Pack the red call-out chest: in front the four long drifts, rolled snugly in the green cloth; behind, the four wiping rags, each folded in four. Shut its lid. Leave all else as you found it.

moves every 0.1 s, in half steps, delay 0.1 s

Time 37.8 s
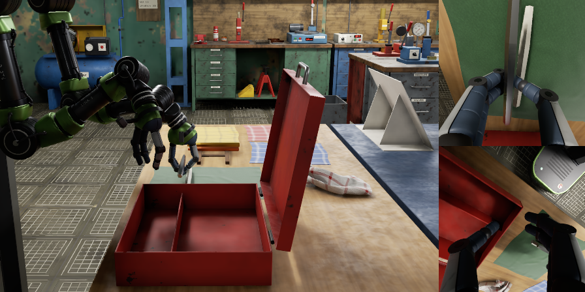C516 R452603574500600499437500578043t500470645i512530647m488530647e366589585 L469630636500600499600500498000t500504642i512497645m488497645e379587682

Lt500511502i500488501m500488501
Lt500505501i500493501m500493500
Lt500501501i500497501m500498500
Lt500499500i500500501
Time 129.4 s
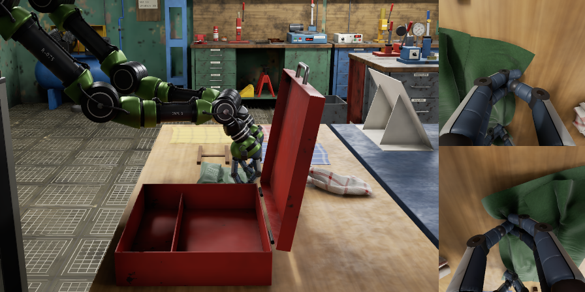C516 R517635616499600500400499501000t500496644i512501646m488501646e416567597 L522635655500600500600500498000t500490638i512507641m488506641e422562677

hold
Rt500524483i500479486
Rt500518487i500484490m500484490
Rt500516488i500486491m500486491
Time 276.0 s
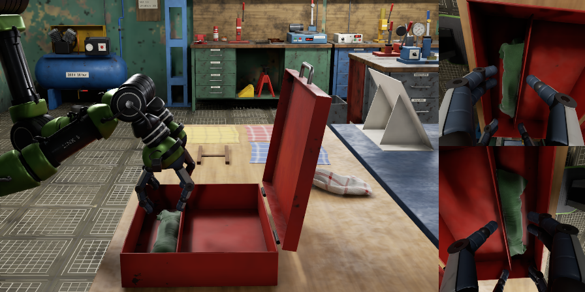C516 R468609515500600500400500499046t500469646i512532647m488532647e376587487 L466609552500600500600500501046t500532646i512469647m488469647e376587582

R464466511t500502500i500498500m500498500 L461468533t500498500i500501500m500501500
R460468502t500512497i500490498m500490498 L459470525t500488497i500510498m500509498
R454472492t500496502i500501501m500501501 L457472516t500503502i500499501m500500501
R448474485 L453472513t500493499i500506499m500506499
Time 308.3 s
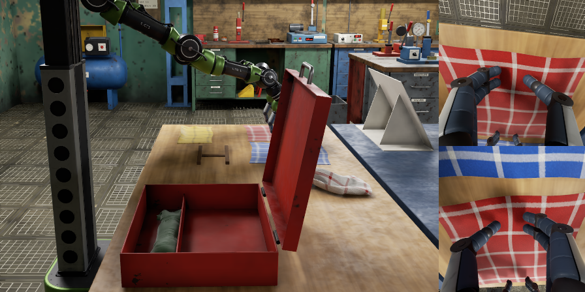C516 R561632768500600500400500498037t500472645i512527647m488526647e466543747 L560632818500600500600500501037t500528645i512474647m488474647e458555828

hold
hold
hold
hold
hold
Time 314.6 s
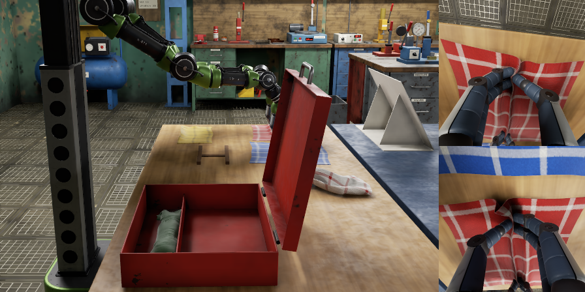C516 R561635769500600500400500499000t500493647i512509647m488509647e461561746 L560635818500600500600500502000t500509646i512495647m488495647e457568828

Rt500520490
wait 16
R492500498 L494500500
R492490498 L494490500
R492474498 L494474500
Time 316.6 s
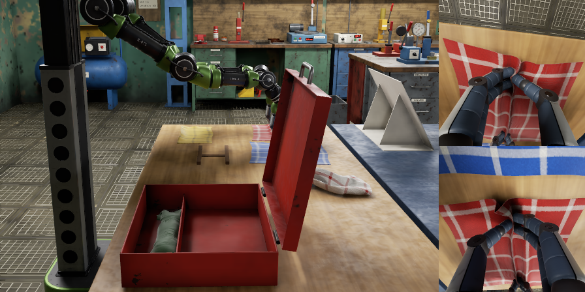C516 R561634768500600500400500499000t500493647i512509647m488509647e461562746 L560635818500600500600500502000t500508646i512495647m488495647e457568828

R494456498 L496458501
R494444498 L494446500
R494442498 L494442500
R494444498 L494442500
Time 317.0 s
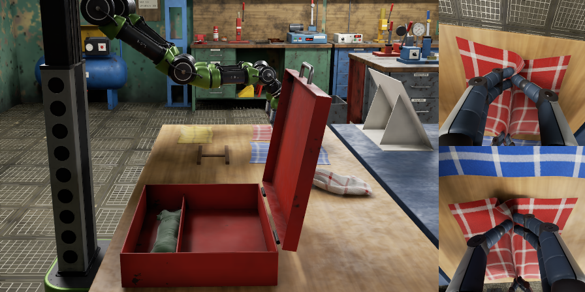C516 R560628768500600500400500499000t500493647i512509647m488509647e459564746 L559629818500600500600500502000t500508645i512495647m488495647e456570828

R494444498 L496444499
R494446498 L496446499
R494444500 L494446500
R492444500 L492444500
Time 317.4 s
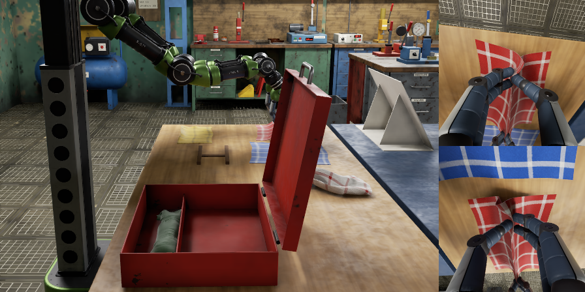C516 R560620768500600500400500499000t500493647i512509647m488509647e458565746 L559620818499600500600501502000t500508645i512495647m488495647e455570828

R492444500 L492444500
R492444500 L492444500
R492444500 L492444500
R492444500 L492444500
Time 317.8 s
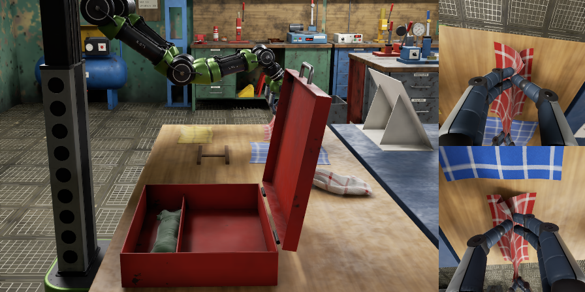C516 R559611768500600500400500499000t500493647i512509647m488509647e458566746 L558611818500600500600500502000t500508645i512495647m488495647e455570828

R492446498 L492446500
R492454498 L494452500
R492462498 L494462498
R494476498 L494476498
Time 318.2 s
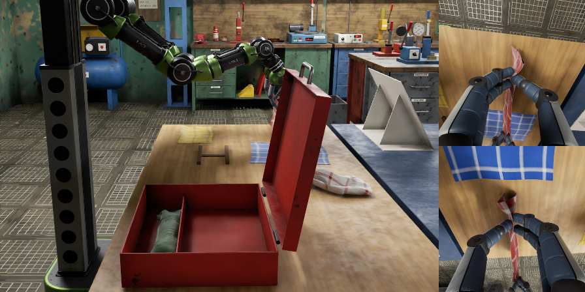C516 R558603768500600500400500499000t500493647i512509647m488509647e458565746 L557603818500600500600500502000t500508645i512495647m488495647e456569828

L496488499
hold
hold
hold
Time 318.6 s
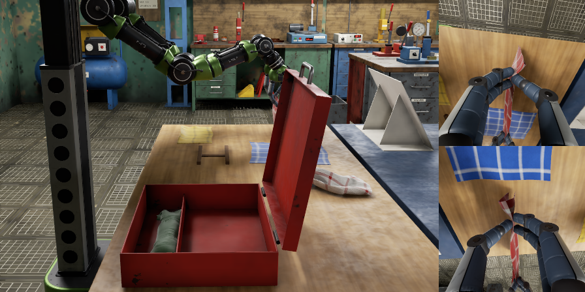C516 R558601768500600500400500499000t500493647i512509647m488509647e458565746 L557601818499600500600501502000t500508645i512495647m488495647e457569828

hold
hold
hold
hold
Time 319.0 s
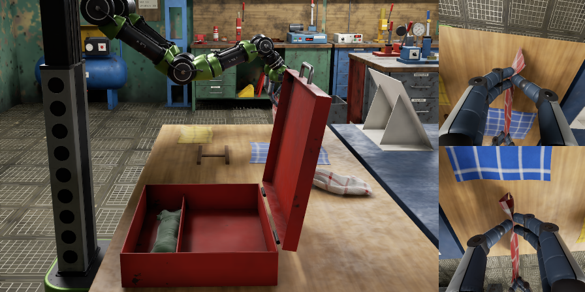C516 R558601768500600500400500499000t500493647i512509647m488509647e458565746 L557601818499600500600501502000t500508645i512495647m488495647e457569828

hold
hold
hold
hold
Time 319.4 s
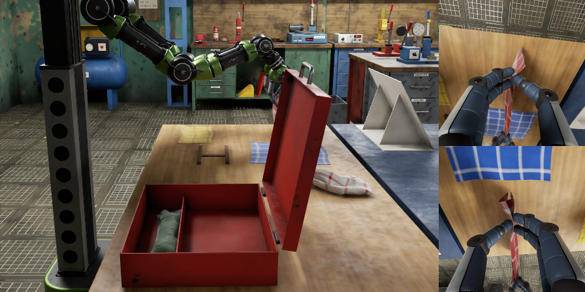C516 R558601768500600500400500499000t500493647i512509647m488509647e458565746 L557601818499600500600501502000t500508645i512495647m488495647e457569828

hold
hold
hold
hold
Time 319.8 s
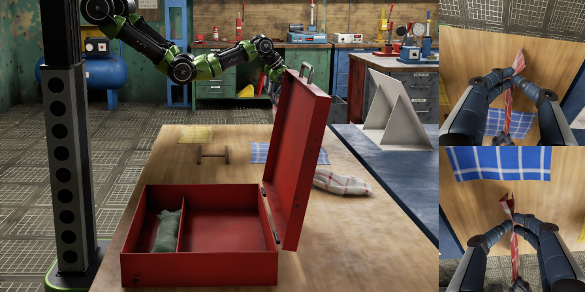C516 R558601768500600500400500499000t500493647i512509647m488509647e458565746 L557601818499600500600501502000t500508645i512495647m488495647e457569828

hold
hold
hold
hold
hold
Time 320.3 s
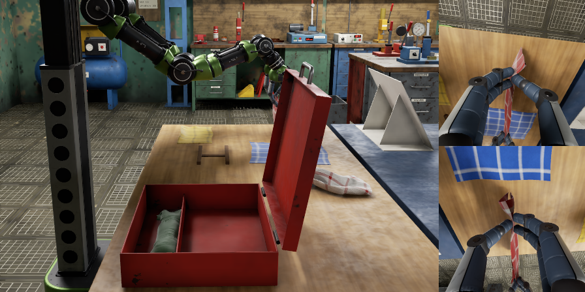C516 R558601768500600500400500499000t500493647i512509647m488509647e458565746 L557601818499600500600501502000t500508645i512495647m488495647e457569828

hold
hold
R492504500501500498500 L492502500499500498500
R485510500499500496500 L485508500499500496500
R477518500500500494500 L475518499500500494500
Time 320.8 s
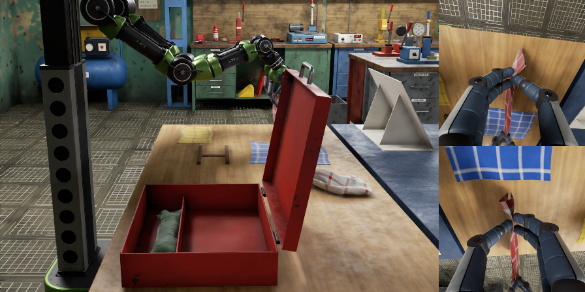C516 R557601768500600500400500499000t500493647i512509647m488509647e458565746 L557601818500600500600500502000t500508645i512495647m488495647e456569828

R469524498500500492500 L469524500500500492500
R465530499500500492500 L465530499501500490500
R463532498501500490500 L465532499501500490500
R465532499501500490500 L465532499501500490500
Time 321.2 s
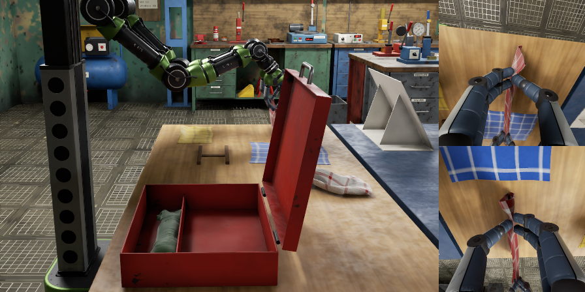C516 R553605768504600500400504499000t500493647i512509647m488509647e453571745 L552605818505600500600495502000t500508645i512495647m488495647e451575828

R465532499499500489500 L465534499501500490500
R465532499499500489500 L465532499501500488500
R465534501499500489500 L463534498501500488500
R463534500501500490500 L463532498501500490500
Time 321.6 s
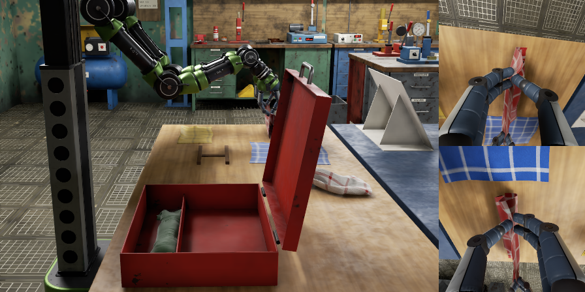C516 R548611768510599500401510499000t500493647i512509647m488509647e445578744 L547611818511599500599489502000t500508645i512495647m488495647e443582829

R463532498501500488500 L463532498501500490500
R463532498501500488500 L465532499499500489500
R463532498501500488500 L463532500499500489500
R463532500501500490500 L463532500499500489500
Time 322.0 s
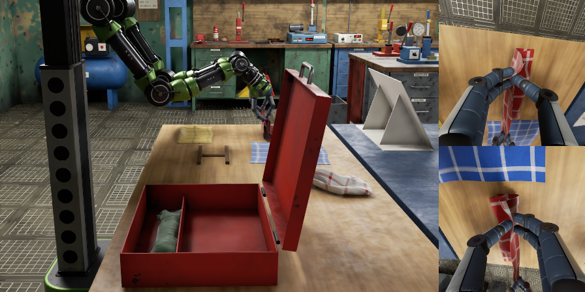C516 R543616768517599500401517499000t500493647i512509647m488509647e437585742 L542616818517599500599483502000t500508645i512495647m488495647e434588830

R463532500499500489500 L463532500501500488500
R463532500499500489500 L463532498501500488500
R461532498499500489500 L463532498501500488500
R461530498501500490500 L461530498501500490500
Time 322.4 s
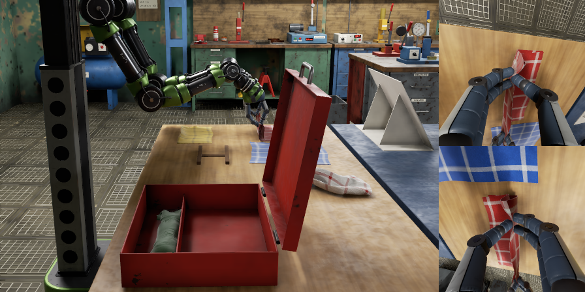C516 R537622768523597500403523499000t500493647i512509647m488509647e428590741 L536622818523597500597477502000t500508645i512495647m488495647e425592831

R461530498501500490500 L459530499501500490500
R461528499501500488500 L459528499501500490500
R459526499499500487500 L459526499501500490500
R459524499501500490500 L459524499499500489500
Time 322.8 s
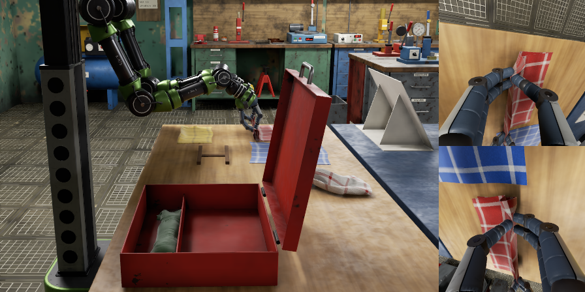C516 R531627768529596500404529499000t500493647i512509647m488509647e420594739 L530627818528596501596472502000t500508645i512495647m488495647e415596832

R457522498501500490500 L457522498499500489500
R457520498501500490500 L457520498501500490500
R455520498500500492500 L457518498501500490500
R461516499500500492500 L461516499500500492500
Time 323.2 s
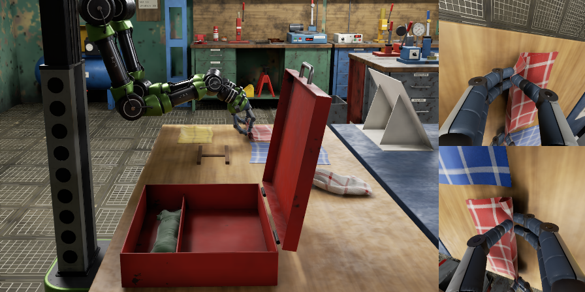C516 R525630768534594500406534499000t500493647i512509647m488509647e411597736 L524630817534594501594466502000t500508645i512495647m488495647e406599833

R469512500500500494500 L469512500500500494500
R481506501 L480506499
hold
hold
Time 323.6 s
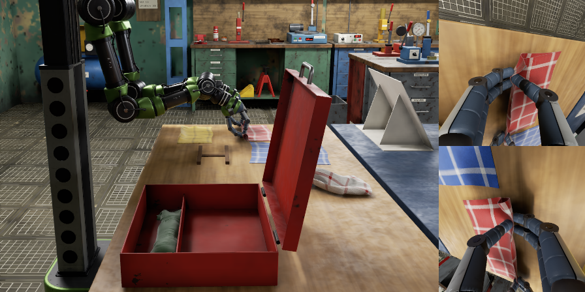C516 R520632768537593500407537499000t500493647i512509647m488509647e405599734 L519632817537593501593463502000t500508645i512495647m488495647e399600834

hold
hold
R496498499
hold
L500500500
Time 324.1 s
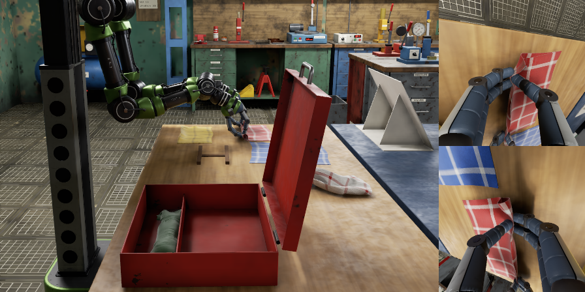C516 R520632768537593500407537499000t500493647i512509647m488509647e404599734 L519632817537593501593463502000t500508645i512495647m488495647e398600834

hold
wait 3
Rt500517491i500488495m500488494 Lt500486493i500510495m500511495
Rt500506495i500497497m500496497 Lt500496497i500501498m500501498
Rt500492498i500506499m500507499 Lt500508499i500490499m500490499
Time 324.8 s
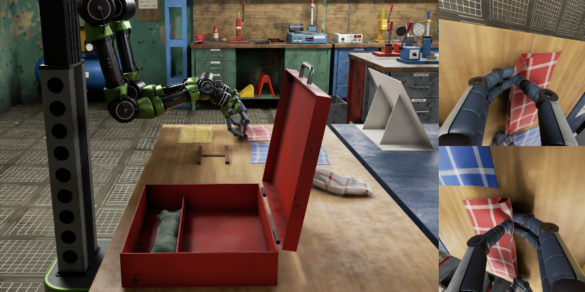C516 R520632768537593500407537499000t500493646i512509647m488509647e404599734 L519633817537593501593463502000t500508645i512495647m488495647e399600834

Rt500487499i500510500m500510500 Lt500513500i500486500m500486500
Rt500486501i500511501m500511501 Lt500514501i500486501m500486500
Rt500492501i500506501m500506501 Lt500507501i500492501m500492501
Lm500497500
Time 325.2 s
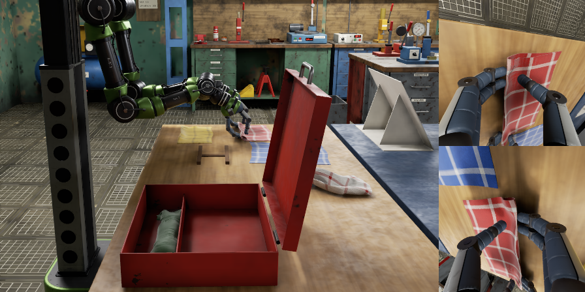C516 R520632768537593500407537499021t500481645i512518647m488518647e404599734 L519633817537593501593463502021t500520645i512482646m488482646e399600834

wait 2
L498496499
R498496499
hold
L496496501
R494496500 L494496500
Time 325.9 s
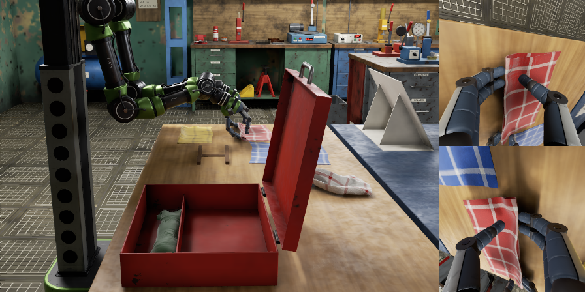C516 R520632768537593500407537499023t500479646i512519647m488519647e404599734 L519632817537593501593463502023t500520645i512481647m488481646e399600834

R487496501 L487496501
R479496500 L480496499
R475496499499500502500 L473496499499500502500
R471494500500500506500 L469494498501500504500
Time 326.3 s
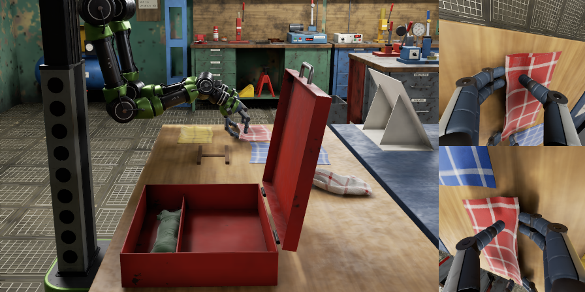C516 R518632768537593500407537499023t500479646i512519647m488519647e403599733 L518632817537593501593463502023t500520645i512481647m488481646e397600834

R475492499 L475492499500500506500
L484494500
R492496500 L492496500
R496498499499500502500
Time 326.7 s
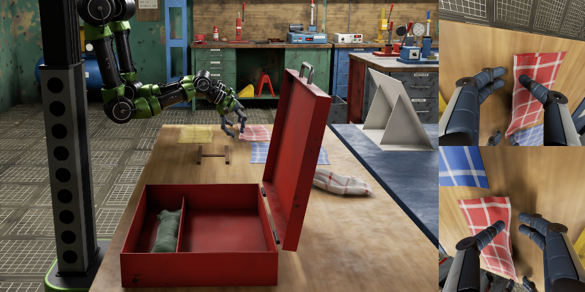C516 R515631768535594501406535499023t500479646i512519647m488519647e401600733 L514631817535594501594465502023t500520645i512481647m488481646e395601835

hold
hold
R498494501500500506500 L499494498500500506500
R498488506499500512500 L500488494501500513500
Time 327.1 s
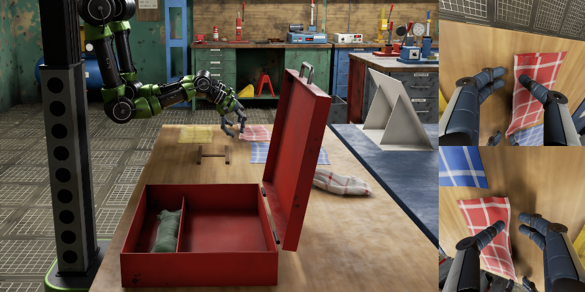C516 R514631768534594500406534499023t500479646i512519647m488519647e401600733 L514631817534594501594466502023t500520645i512481647m488481646e395601835

R501480511500500521500 L501482488500500521500
R502478515499500527500 L502478484498500529500
R503480519500500531500 L503480482499500533500
R504486522499500533500 L504486478499500533500
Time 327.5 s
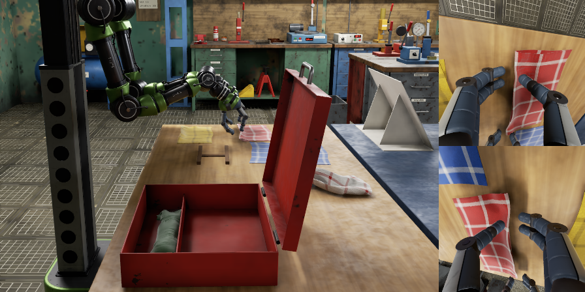C516 R515628769523597500403523499023t500479646i512519647m488519647e406599735 L514629815523597500597477502023t500520645i512481647m488481646e401600833

R505492526499500533500 L505492474500500531500
R508498529500500531500 L509498469500500531500
R510502532500500529500 L513502468498500529500
R510506530501500527500 L512506470498500529500
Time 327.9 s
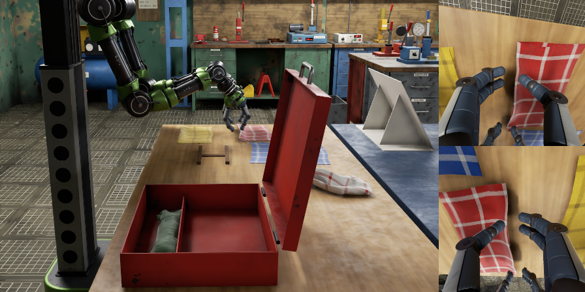C516 R515628774505600500400505499023t500479646i512519647m488519647e417595740 L515628811505600500600495502023t500520645i512481647m488481646e412597831

R509508521501500525500 L510508478499500527500
R505512512500500523500 L506512487500500523500
R498516506500500521500 L500516494500500521500
R495522503500500516500 L495522496500500516500
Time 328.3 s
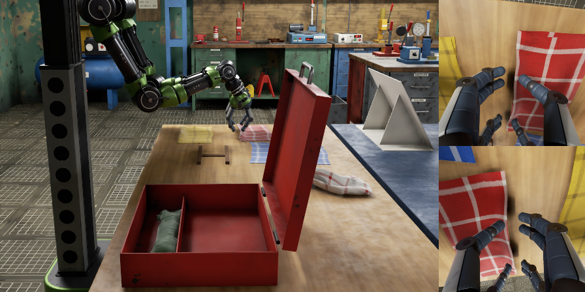C516 R517629777491600500400491499023t500479646i512519647m488519647e426591743 L516630808491600500600509502023t500520645i512481647m488481646e422594828

R492524500500500515500 L494522498499500512500
R494520498499500510500 L494520500499500510500
R496512499 L496512501
hold
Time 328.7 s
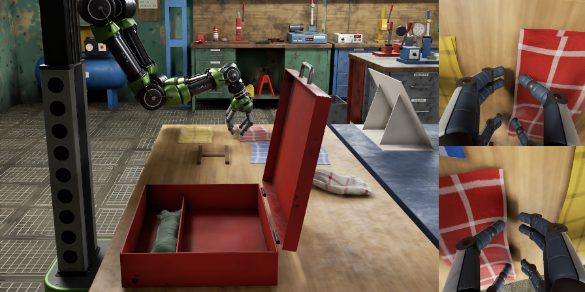C516 R516633777483599500401483499023t500479646i512519647m488519647e429589744 L516633808483599499599517502023t500520645i512481647m488481646e425592827

hold
hold
R498480499501500496500t500496500i500504500m500504500 L496482501501500496500t500505500i500496500m500496500
R499462498500500494500t500493500i500507500m500508500 L498462501500500494500t500510500i500493500m500493500
R496442491501502490500 L500444500501492490500t500509500
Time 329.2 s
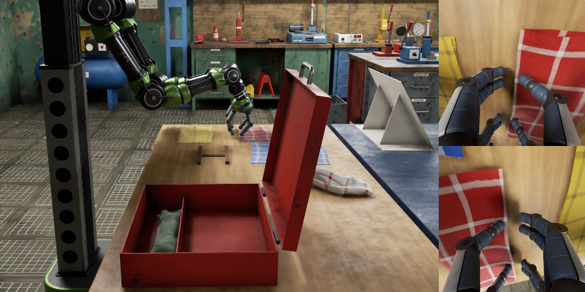C516 R516633777483599500402483499024t500479646i512520647m488520647e429589744 L515633808483598500598517502024t500521645i512480647m488480646e425592827

R495434482499506487500 L502438499501482488500t500504500
R490434462499510487500 L509442496504470487500
R487440442499512487500 L516448494504462487500t500499500
R483448420499514489500 L525456492503458488500
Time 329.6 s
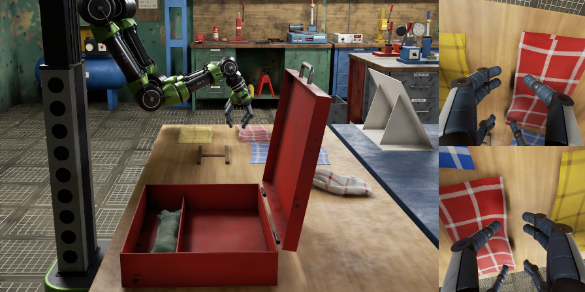C516 R515624775489599500401489501036t500473646i512526647m488527647e427590743 L516625808489599499599511510038t500529645i512474647m488474646e425592827

R480456407499514489500 L530464490503456490500
R478462400499516489500 L532472488503454490500
R477470402499516489500 L532476488503454490500
R478476413498516491500 L528480489503454490500
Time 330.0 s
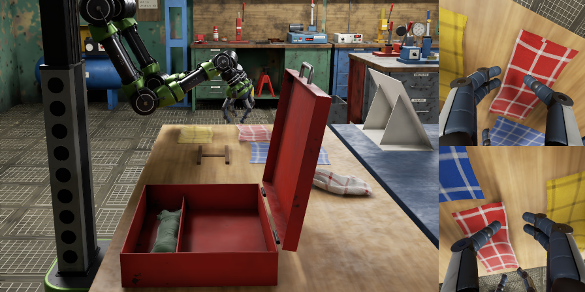C516 R513616761496600500401496509037t500473646i512526647m488527647e422593738 L521619806495600499594505534037t500528645i512474647m488474646e429590824

R479482426498514493500 L524480488502454492500
R480486438499514498500 L522484487504454495500
R480488445498514499500 L522484487502454499500
R481488449500516500500 L521486485502454501500
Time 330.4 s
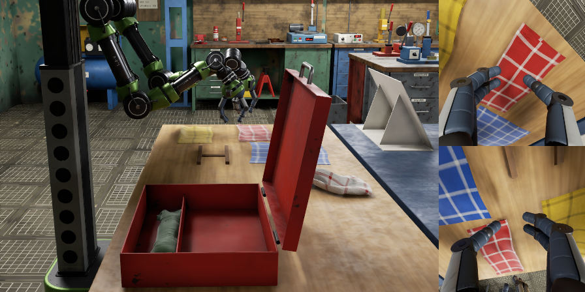C516 R510613748500600500402500518037t500473646i512526647m488527647e417596734 L526616805500600499582501557037t500528645i512474647m488474646e433587821

R480488451500516500500 L521486485500454500500
R480490451500516500500 L519488484500454500500
R480492453500514500500 L517488484501454498500
R479492457500514500500 L517488484500454500500
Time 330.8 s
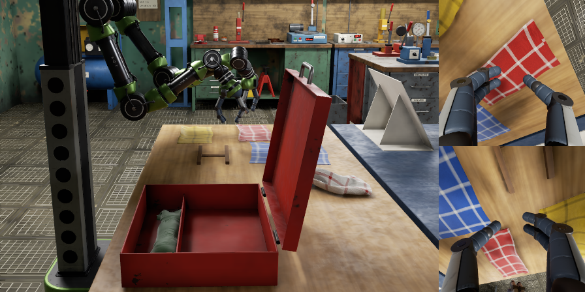C516 R507611740500600500403500526037t500473646i512526647m488527647e415597731 L529614802500600500565501576037t500528645i512474647m488474646e440582817

R478492459498514499500 L516488481500454500500
R477494463498514499500 L516490481500454500500
R477494464500514500500 L514492481500454500500
R476494468500514500500 L514492481500454500500
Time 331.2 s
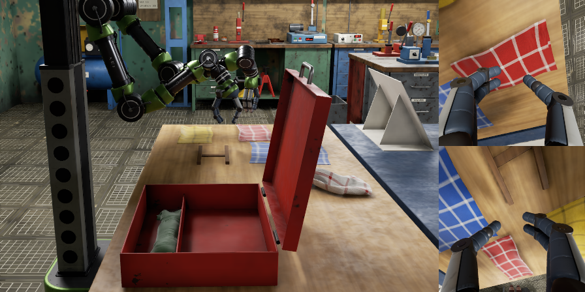C516 R504610733500600500406500534037t500473646i512526647m488527647e413597730 L532612799500600500543500590037t500528645i512474647m488474646e446576814

R477494471500516500500 L514492479500454500500
R475496477500516500500 L512494478500452500500
R476496481499514502500 L512494478500454500500
R479498486499512502500 L509496482500460500500
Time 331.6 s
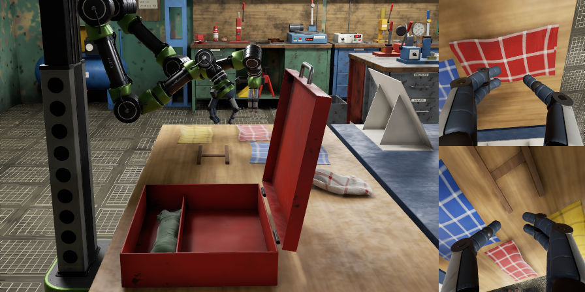C516 R501610728500600500409500542037t500473646i512526647m488527647e410598729 L535611796500600500519500598037t500528645i512474647m488474646e452568810

R482496491498510499500 L506496485500470500500
L503498490500482500500
L499498496500490500500
hold
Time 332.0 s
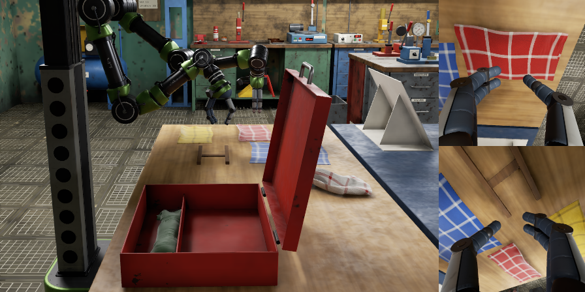C516 R498609726500600500412500547037t500473646i512526647m488527647e408599728 L536611793500600500499500600037t500528645i512474647m488474646e457562808

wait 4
L497498503
hold
hold
hold
L494508500
